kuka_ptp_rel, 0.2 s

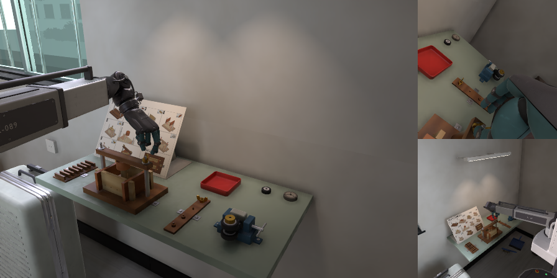R joints -21 90 161 -36 -98 101, 676 118 197, -1 0 -100, 12 -99 0, 31, tips 15 25 122, 24 70 123, 6 71 123, -8 32 78, -18 32 70. Torso joints 701. Base. Camera 55 -609 597, 74 57 -36, 61 -79 2

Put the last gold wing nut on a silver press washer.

PTP_REL {A1 1.92, A2 1.80, A3 -16.5, A4 -0.86, A5 6.04, A6 -11.12}
GRIP(29.9)
